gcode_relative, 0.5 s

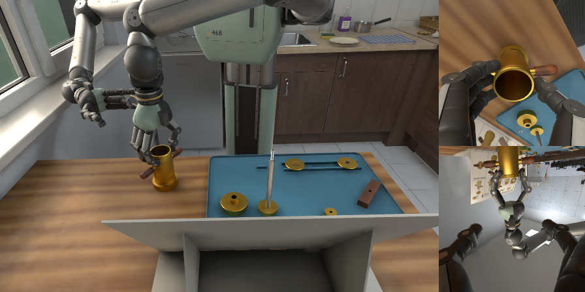R 479 -250 166, 34 94 0, -94 34 0, 86, tips 0 -53 145, 23 102 129, 0 51 146, -23 102 129. L 550 -66 106, -1 -1 -100, -91 42 0, 54, tips 0 39 145, 23 -24 147, 0 -33 147, -23 -24 146. Base. Camera 1038 292 505, -78 -31 -55, -35 94 -3

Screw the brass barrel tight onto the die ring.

T2 G91 G1 X0.2 Y-0.2 Z-2.0 A0.1 B0.0 C-1.5 S34.3
T2 M100 (thumb) 0.0 -31.8 -8.9
T2 M100 (index) 0.0 15.9 -5.0
T2 M100 (middle) 0.0 18.6 -4.1
T2 M100 (ring) 0.0 15.6 -5.0
